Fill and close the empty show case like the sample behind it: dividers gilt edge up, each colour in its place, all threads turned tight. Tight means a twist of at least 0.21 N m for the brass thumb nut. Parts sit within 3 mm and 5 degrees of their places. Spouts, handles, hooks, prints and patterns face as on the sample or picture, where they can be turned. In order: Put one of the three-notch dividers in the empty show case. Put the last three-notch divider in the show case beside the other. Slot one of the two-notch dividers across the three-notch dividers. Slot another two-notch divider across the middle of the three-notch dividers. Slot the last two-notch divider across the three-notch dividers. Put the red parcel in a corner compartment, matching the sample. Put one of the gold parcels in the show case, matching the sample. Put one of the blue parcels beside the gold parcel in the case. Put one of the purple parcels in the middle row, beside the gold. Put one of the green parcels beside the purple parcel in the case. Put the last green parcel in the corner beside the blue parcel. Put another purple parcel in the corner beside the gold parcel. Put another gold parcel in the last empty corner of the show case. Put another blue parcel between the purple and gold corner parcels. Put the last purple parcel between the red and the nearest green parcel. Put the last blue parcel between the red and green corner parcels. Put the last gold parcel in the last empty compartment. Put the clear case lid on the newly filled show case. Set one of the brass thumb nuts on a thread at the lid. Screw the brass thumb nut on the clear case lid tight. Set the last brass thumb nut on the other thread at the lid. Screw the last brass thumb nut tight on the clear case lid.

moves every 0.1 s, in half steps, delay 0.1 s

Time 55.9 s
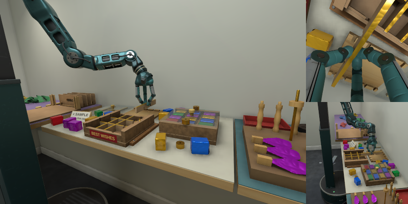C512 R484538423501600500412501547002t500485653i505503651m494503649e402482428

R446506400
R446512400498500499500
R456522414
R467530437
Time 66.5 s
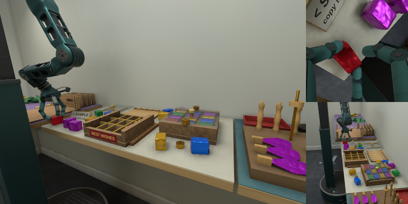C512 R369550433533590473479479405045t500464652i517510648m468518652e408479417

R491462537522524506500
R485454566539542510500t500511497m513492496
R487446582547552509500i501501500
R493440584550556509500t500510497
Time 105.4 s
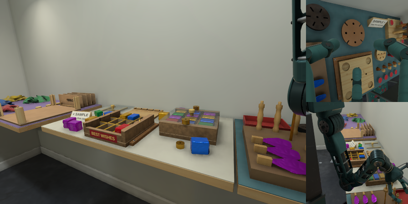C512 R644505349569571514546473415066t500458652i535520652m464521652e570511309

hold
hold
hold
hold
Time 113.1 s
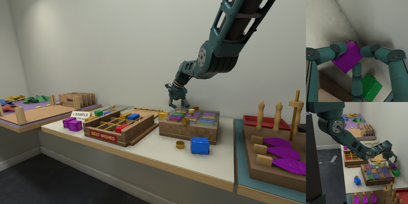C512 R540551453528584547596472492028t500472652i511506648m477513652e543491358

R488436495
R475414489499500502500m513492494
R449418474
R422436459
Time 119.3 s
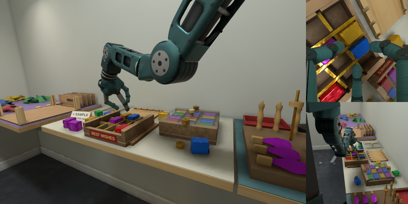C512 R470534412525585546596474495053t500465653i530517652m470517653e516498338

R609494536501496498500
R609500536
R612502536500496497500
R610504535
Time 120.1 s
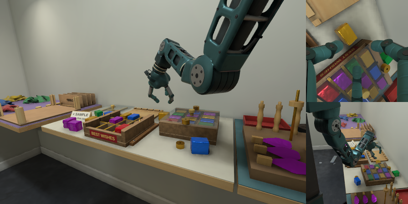C512 R519532426522584549596474501055t500464653i531518652m469518653e539503341

R610506535501496498500
R609506536
R607510535500498497500
R606518534500496497500
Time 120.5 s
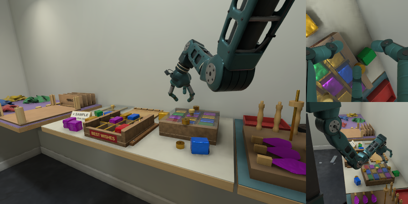C512 R547533434521584550596473504055t500464653i531518652m469518653e549502345

R598524530
R574534522501498498500
R545538512
R516526503
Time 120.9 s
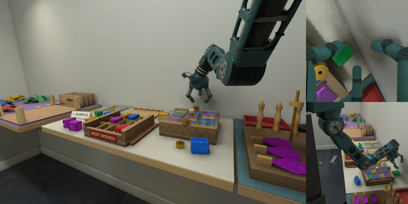C512 R564539440520584550596473506055t500464653i530518652m469518653e556500347

hold
Ri504502501
hold
hold
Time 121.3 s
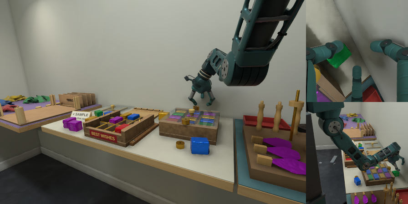C512 R564541439521583551596472506055t500464653i531518652m469518653e556500347

Ri500500501
R503504503
R503504503i501501500
Ri502501500
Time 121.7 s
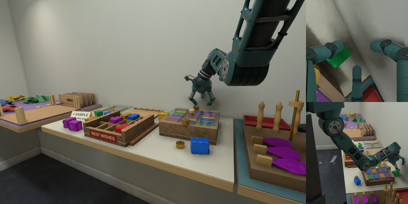C512 R565541439521583551596472506053t500464653i529517653m469518653e556500347

Ri503502500
Ri504502501
Ri504503501
R499504502499500502500
R497510497496500502500i505503501
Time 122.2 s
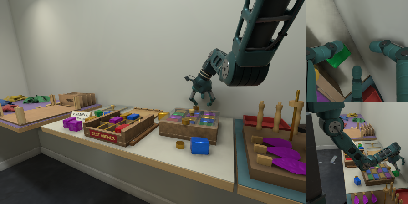C512 R565541439521584551596472506054t500464653i529517652m469518653e556500347

R497520495493498502500
R495530496490498505500i504502500
R496534499490498505500
R497532500492498503500
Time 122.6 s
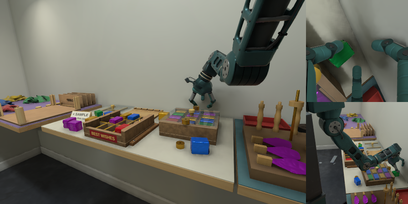C512 R565546438518587546597475509056t500464653i532519653m469518653e557499348

R497528500t500502500i498499500m502499500
R497526500t500504499i496497499m505497499
R497522500t500508498i491495497m509495497
R497512500t500511497i486492496m514492496
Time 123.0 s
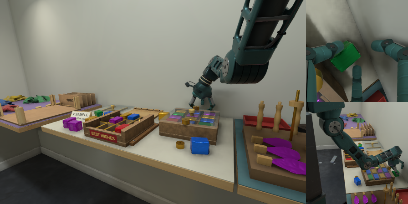C512 R565551438517588545597476510047t500468652i529517652m473516652e557498349

Rt500499501i500500501m498501501
Rt500495501
Rt500497501i502501502m497502501
Ri497499501
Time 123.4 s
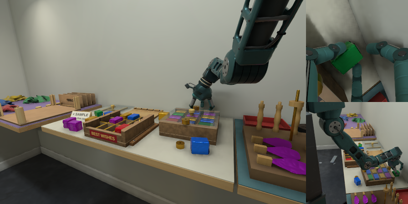C512 R565551438517588545597476510046t500468652i527515652m473516652e557498349

Rt500499500
Rt500499500i496498500
Rt500502500i498499500m502499500
R498502499t500507498i494496497m507496498
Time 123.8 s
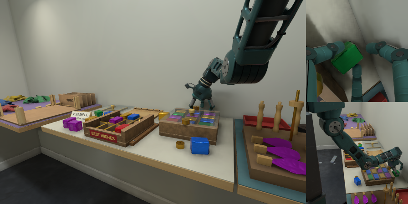C512 R565552438517588545597476510042t500468652i522513652m473515652e557498349

Rt500502500i498499500m502499500
Rt500504501m503498501
Rt500501500i499499500m502499500
Rt500506498i493496497m508495497
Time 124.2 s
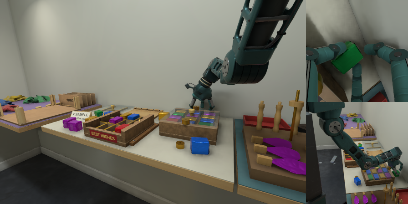C512 R565551438517588545597476510037t500471653i519511652m476514653e557498349

Rt500510496i488493494m513492494
hold
R497498500t500511497i492496497m513493495
R497484500
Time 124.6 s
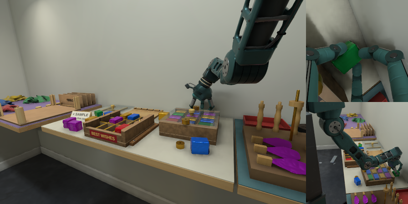C512 R565551438517588545597476510027t500472652i509505647m477513652e557498349

R497464500
R494436498t500510496
R485414495
R469404489498502499500
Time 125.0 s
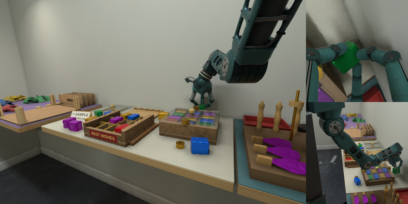C512 R564538438517588545597476510025t500472652i507504646m477513652e557498350

R449410482497504500500
R426428473
R408452465500502500500
R397476460500504500500
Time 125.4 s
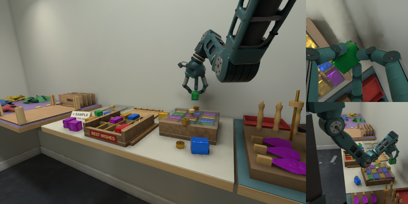C512 R546521431518588544597477508025t500472652i507504646m477513652e550498350

R392492459497504500500
R391500461497504500500
R394502461500504500500
R394502461500504500500
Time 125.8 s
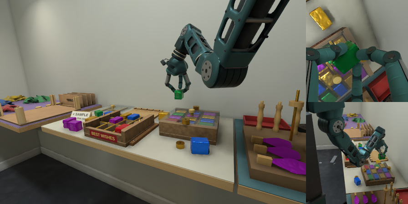C512 R526520423519588543597476505025t500472652i507504646m477513652e540501344

R392504459499504502500
R391504461
R391502461499502502500
R392502462499504502500
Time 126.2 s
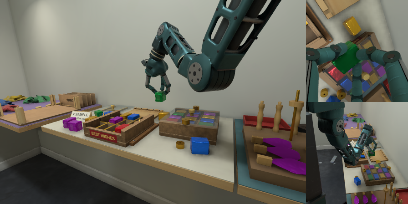C512 R500520413520589542597477502025t500472652i507504646m477513652e529502340

R392502462
R394504461500504500500
R394504461
R394504463499502502500
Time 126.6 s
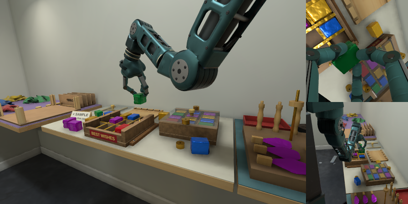C512 R480520405521589541597477500025t500472652i507504646m477513652e518499337

R397508466499504502500
R400518469
R407532472499502502500
R422556477
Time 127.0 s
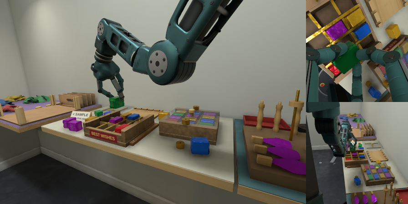C512 R455525396522589540597477497025t500472652i507504646m477513652e507495335

R441574483
R467578490499500502500
R485564495
R497536500
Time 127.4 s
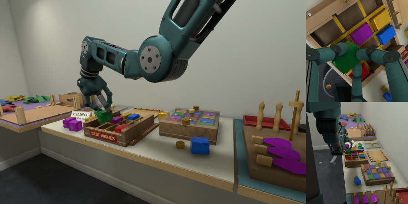C512 R449538394522589539597477497025t500472652i507504646m477513652e505495333

R500512503502500501500
hold
hold
R497504503
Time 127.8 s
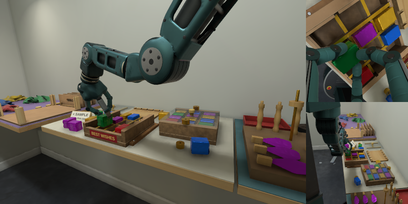C512 R450539394522589540597478497025t500472652i507504646m477513652e505495333

hold
R496506502
R497508503498500499500
R497512503
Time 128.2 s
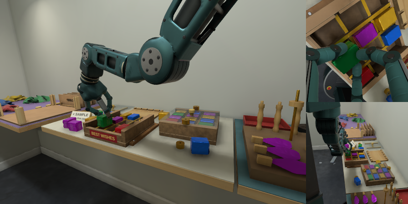C512 R449540394522589539597477497025t500472652i507504646m477513652e505495333

R497516503
R497520503
R499524502
R497526503
